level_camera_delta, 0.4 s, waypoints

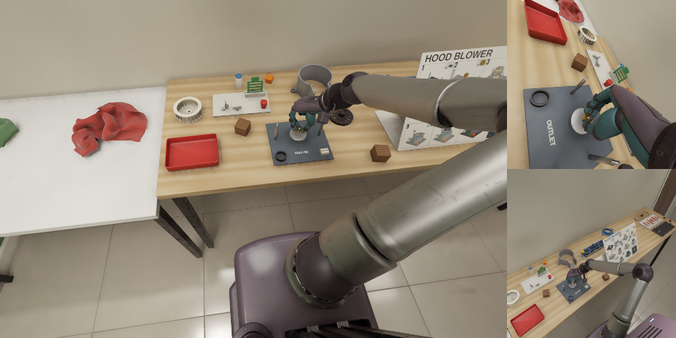R 154 585 518, 0 100 0, -79 0 61, 12, tips 16 32 124, 25 58 126, 6 59 125, -10 43 56, -22 42 51. Base. Camera 646, 0 86 52, 100 0 0

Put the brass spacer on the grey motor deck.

R500517500500500500488t501510497i499494498m500495498r500500500l501499501 B500500500
